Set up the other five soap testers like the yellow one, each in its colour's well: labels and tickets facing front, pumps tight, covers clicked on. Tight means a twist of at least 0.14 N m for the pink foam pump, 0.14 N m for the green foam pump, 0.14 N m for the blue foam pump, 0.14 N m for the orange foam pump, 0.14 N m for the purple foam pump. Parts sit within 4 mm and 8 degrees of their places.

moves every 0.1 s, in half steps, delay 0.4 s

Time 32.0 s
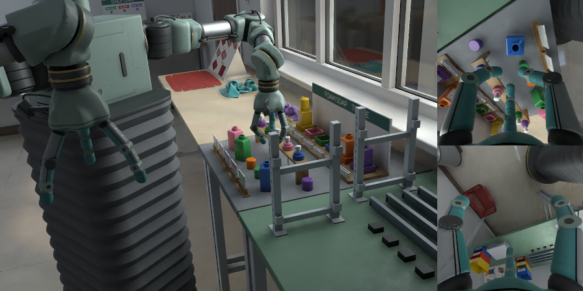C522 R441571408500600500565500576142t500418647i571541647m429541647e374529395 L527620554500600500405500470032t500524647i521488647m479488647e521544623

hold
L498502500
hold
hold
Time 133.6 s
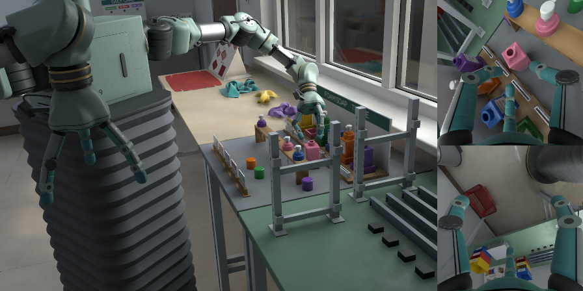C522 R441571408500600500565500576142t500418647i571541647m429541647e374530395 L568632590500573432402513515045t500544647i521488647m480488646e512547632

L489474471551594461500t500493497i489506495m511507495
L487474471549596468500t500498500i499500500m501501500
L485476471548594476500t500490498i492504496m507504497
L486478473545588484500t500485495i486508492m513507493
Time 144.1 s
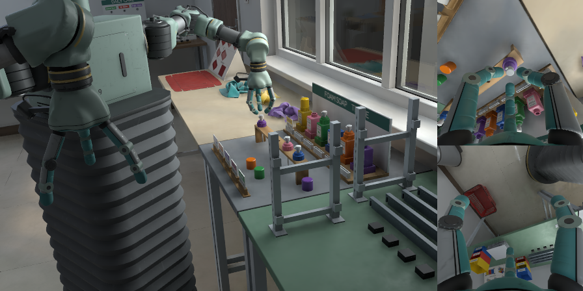C522 R441571408500600500565500576142t500418647i571541647m429541647e374530395 L527623639500600501494499600027t500522647i519489647m482489646e464537658

L498532500
L496518500
hold
hold
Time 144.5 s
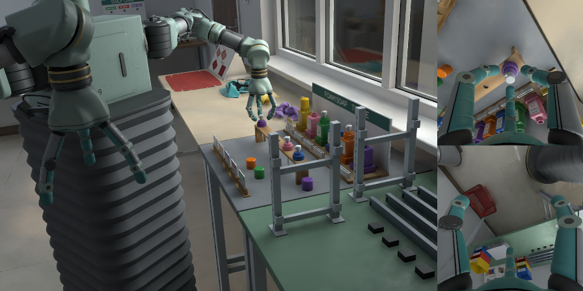C522 R441571408500600500565500576142t500418647i571541647m429541647e374530395 L527630639499600500494500600044t500530647i526485647m474485646e467540657

hold
Lt500495500i496502500m503502500
Lm504502500
Lt500495500i496503500
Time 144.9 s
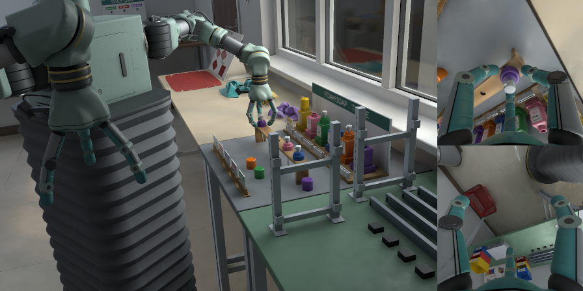C522 R441571408500600500565500576142t500418647i571541647m429541647e374530395 L527635639499600500494500600045t500530647i527485647m474485646e468542657

Lt500495500i496503500m504502500
Lt500495500i496503500m504502500
Lt500495500i496502500m504502500
Lt500499499i498501499m501501499
Lt500491496i488506494m511506495
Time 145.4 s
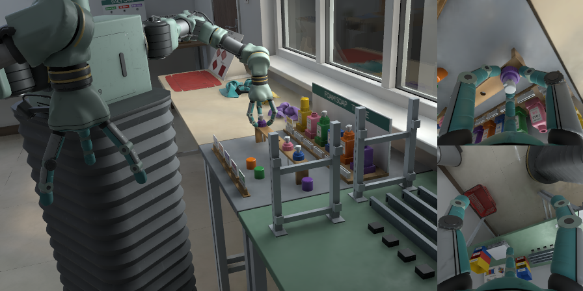C522 R441571408500600500565500576142t500418647i571541647m429541647e374530395 L527635639499600500494500600037t500526647i523486647m477487646e468542657

Lt500483492i479512488m520512489
Lt500478489i474515484m526515484
L498494500
L498474500t500480490m525514485e490496503
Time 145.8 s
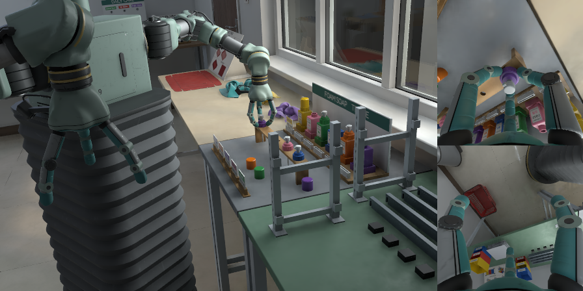C522 R441571408500600500565500576142t500418647i571541647m429541647e374530395 L527635639499600500494500600031t500522647i521488647m479488647e468542657

L498450500
L498428500
L496418500
L496416498
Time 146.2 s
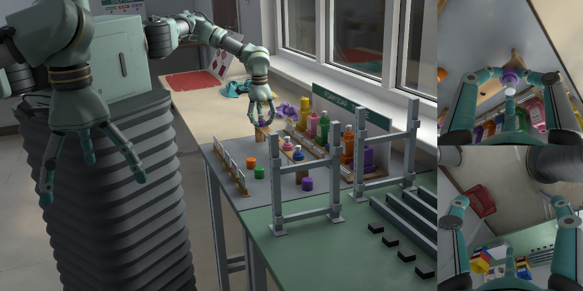C522 R441571408500600500565500576142t500418647i571541647m429541647e374530395 L527635639499600500494500600027t500520646i519489646m480489645e468542657

L498420498
L509432487
L520446474e522486494
L542460448e545500490
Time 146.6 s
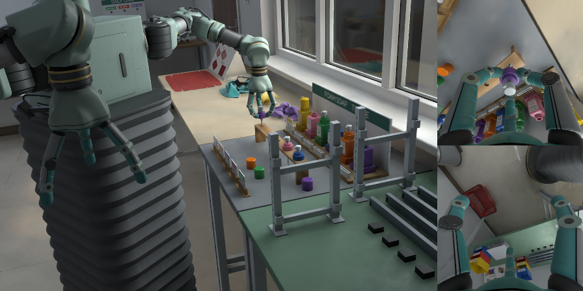C522 R441571408500600500565500576142t500418647i571541647m429541647e374530395 L527625639500600500494500600027t500520646i519489646m480489645e465538658

L560470428
L575478411
L580484405
L582488400
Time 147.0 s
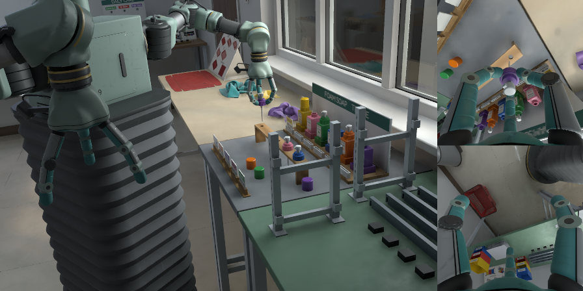C522 R441571408500600500565500576142t500418647i571541647m429541647e374531395 L529612637499600500494500600027t500520646i519489646m480489645e467533657

L580490401
L580492401500500498500
L580492401
L582494400
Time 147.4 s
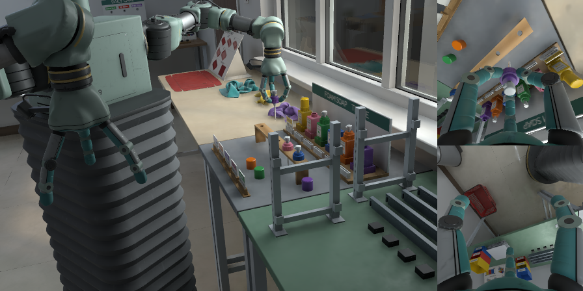C522 R441571408500600500565500576142t500418647i571541647m429541647e375531395 L543609622499600500494500600027t500520646i519489646m480489645e484534652

L582494400
L582496400
L582496400
L582496400e588522402
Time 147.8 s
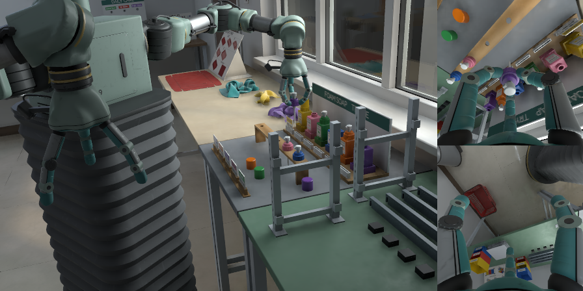C522 R441571408500600500565500576142t500418647i571541647m429541647e374531395 L556608607499600500494500600027t500520646i519489646m480489645e497537645

L582494400
L582494402
L580494403
L576496405
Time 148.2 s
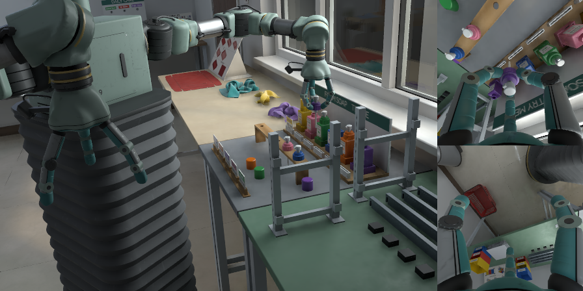C522 R441571408500600500565500576142t500418647i571541647m429541647e374530395 L571608590499600500494500600027t500520646i519489646m480489645e514542631

L571494411
L554496431
L538496452
L520498474
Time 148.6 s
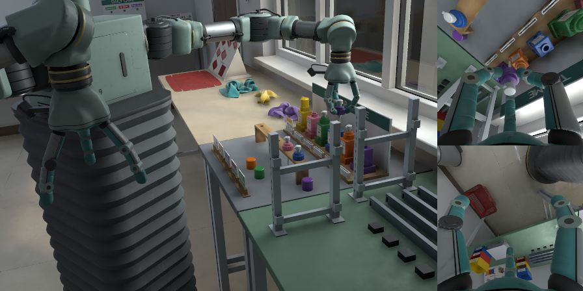C522 R441571408500600500565500576142t500418647i571541647m429541647e374530395 L586607573499600500494500600027t500520646i519489646m480489645e527544612

hold
L498500498i476515486m526513485
L496500502
hold
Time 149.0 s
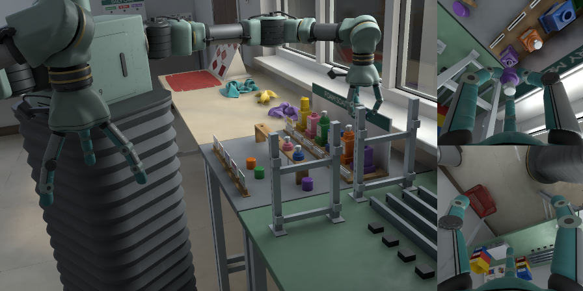C522 R441572408500600500565500576142t500418647i571541647m429541647e374530395 L597607560499600500494500600027t500520646i519489646m480489645e535545594

hold
hold
L498514502502502500500
L498534504502504498500
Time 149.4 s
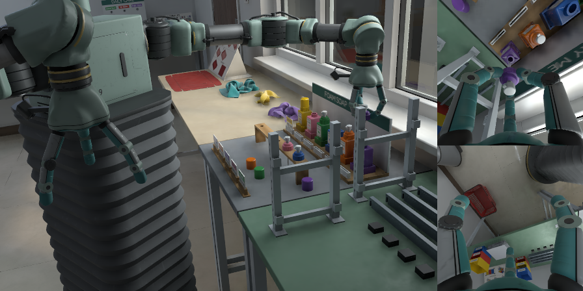C522 R441571408500600500565500576142t500418647i571541647m429541647e374530395 L598608558500600500494500600027t500520646i520489646m481488645e536546592

L498556502
L496568502i474514485m524515486
L496572500
L496568500
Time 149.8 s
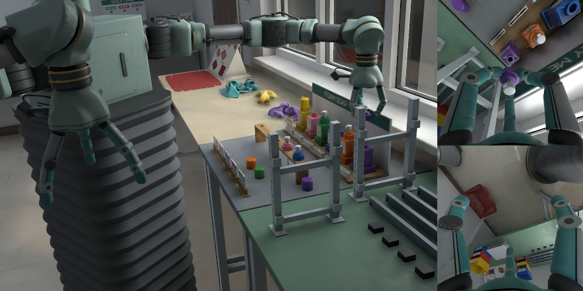C522 R441571408500600500565500576142t500418647i571541647m429541647e374530395 L598608558500600500495500600027t500520646i520489646m481488645e536546592

L496554500
L496538500500500500500
L496526500
L498518500
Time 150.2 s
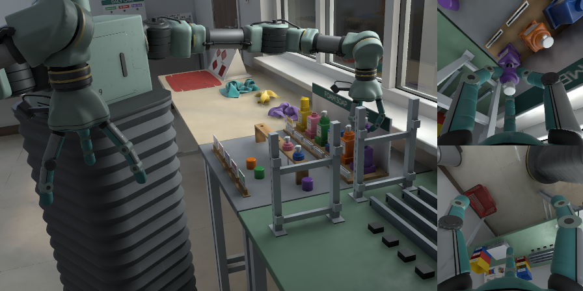C522 R441571408500600500565500576142t500418647i571541647m429541647e374530395 L598620559500600501496499600027t500520646i520489646m481489645e535551591

L496512500
hold
hold
hold
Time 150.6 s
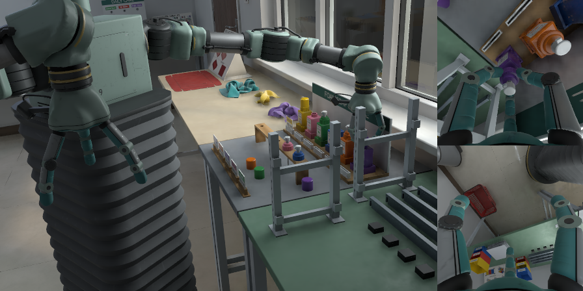C522 R441571408500600500565500576142t500418647i571541647m429541647e374530395 L598628559500600501496499600027t500520646i519489646m481489646e535556589

L492502499503540494500
L486500497505580490500
L484502499507614489500
L488502499508626495500i477514486m526513485
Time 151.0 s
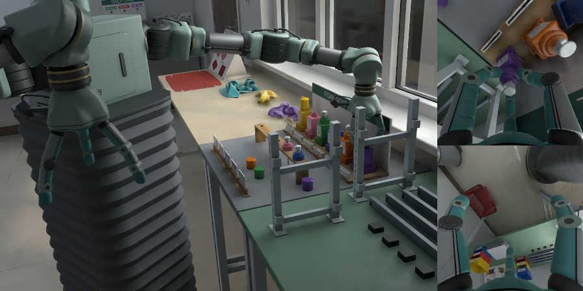C522 R441571408500600500565500576142t500418647i571541647m429541647e374530395 L598629559500600501496499600027t500520646i519489646m481489646e535557588

L492502501508632501500
L496502500508636503500
L496502500508636503500
L496502500508636503500
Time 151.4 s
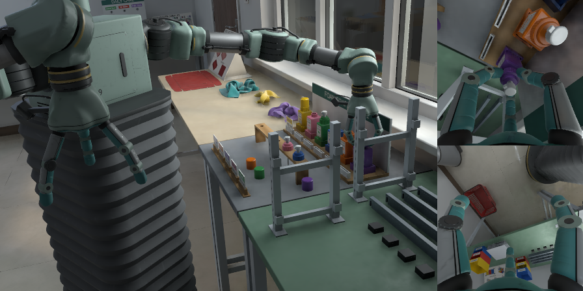C522 R441571408500600500565500576142t500418647i571541647m429541647e374530395 L597629558506600502532496595027t500521646i518489645m480490646e534556593

L494502501510636503500
L494502503510636503500
L494502503510636503500
L494504503508634503500
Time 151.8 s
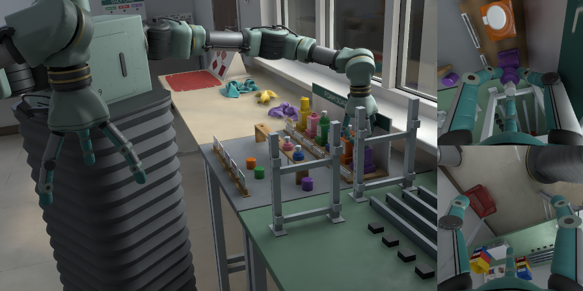C522 R441571408500600500565500576142t500418647i571541647m429541647e374530395 L597629558507600502590493544027t500521646i519489645m480490646e534554593

L494504503508634503500i477515486m526512484
L494504503508634503500
L496502504510636503500
L496502504510636503500
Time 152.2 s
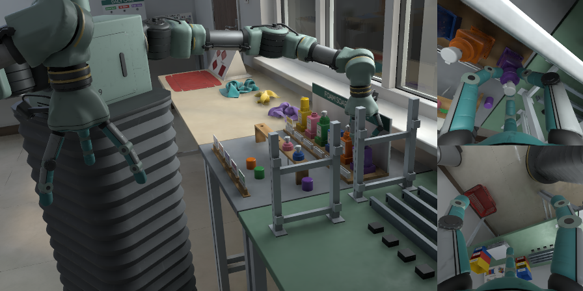C522 R441571408500600500565500576142t500418647i571541647m429541647e374530395 L597629558507600502594494465027t500521646i519489645m480489646e535553593

L496502504510636503500
L494502505508636503500m524513486
L496502504508636503500
L496502504508634503500
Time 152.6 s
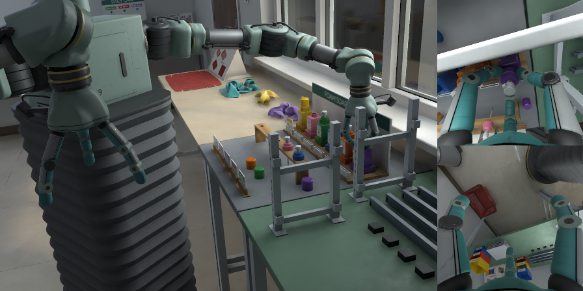C522 R441571408500600500565500576142t500418647i571541647m429541647e374530395 L597630558506600501541499409027t500521646i520490646m481489645e535552593

L496502502510634501500
L496502502508634503500
L502504504505626508500
L508504505501610512500
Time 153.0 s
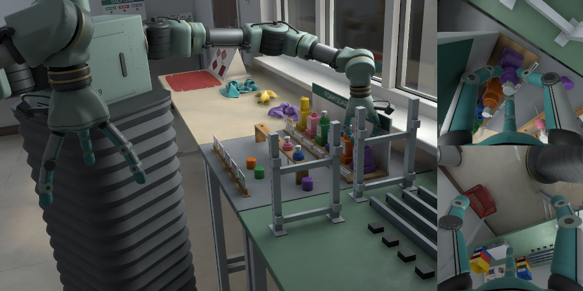C522 R441571408500600500565500576142t500418647i571541647m429541647e374530395 L597630558506600501462503408027t500520646i520489646m481488645e535551593

L508504505501574512500
L504502504501538506500
hold
L498502502500504500500
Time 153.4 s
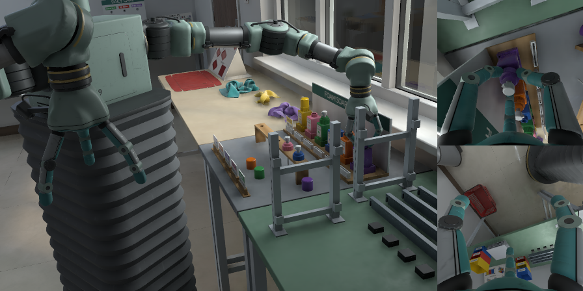C522 R441571408500600500565500576142t500418647i571541647m429541647e374530395 L597630558505600501408505462027t500520646i520489646m481488645e535550592

hold
hold
L498500502t500485493i481511490m519511490
L498494502502498500500t500495498i493504497m507504497
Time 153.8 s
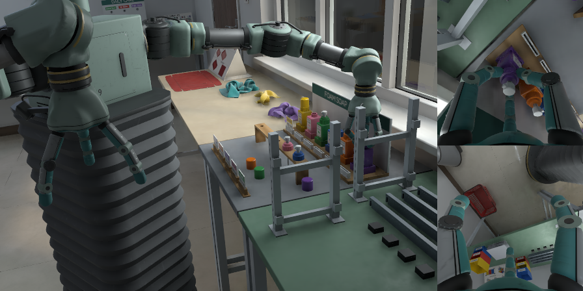C522 R441571408500600500565500576142t500418647i571541647m429541647e374530395 L598630559500600500400500493027t500520646i520489646m481488645e536551587

L498466502502482500500t500501500i501500500m499500500
L496436502500462500500t500502500i502499500m499499500
L490414501500426500500t500503500i502499500m498498500
L480414498500398500500t500503500i503498500m497498500
L471444494500374500500t500505500
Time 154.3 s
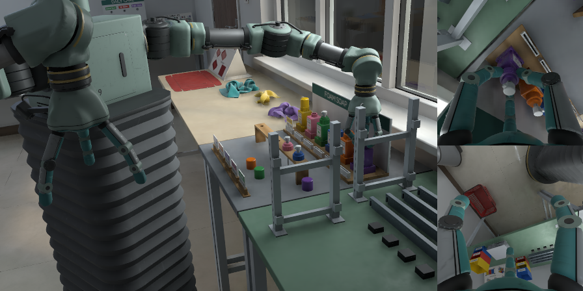C522 R441571408500600500565500576142t500418647i571541647m429541647e374530395 L598630559500600500400500493028t500521646i520489646m481489646e536551587

L471474492500362500500t500504500i502498500m497499500
L480496496500358500500t500503500i501498500
L490500497500356500500i501499500
L496498500500356500500
